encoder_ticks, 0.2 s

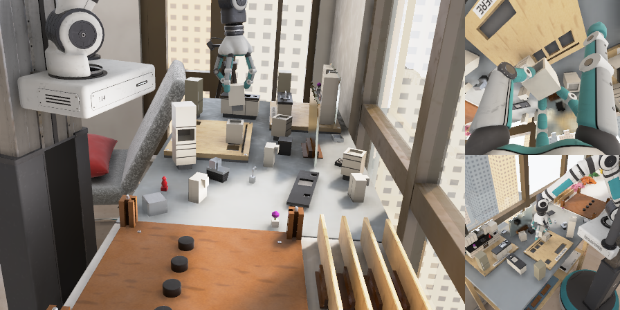R joints -57 20 113 -10 46 43, 353 390 179, 11 -5 -99, 93 35 9, 53, tips 0 -34 147, 100 -32 140, 21 28 147, -21 28 146, -90 -29 145. Torso joints 762. Base. Camera 851 -969 518, -32 87 -37, 93 36 4
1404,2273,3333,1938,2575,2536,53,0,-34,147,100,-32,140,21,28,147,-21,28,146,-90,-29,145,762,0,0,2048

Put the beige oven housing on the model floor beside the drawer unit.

1412,2294,3351,1922,2537,2579,38,0,-25,144,100,-32,140,18,22,145,-18,22,144,-90,-29,145,762,0,0,2048
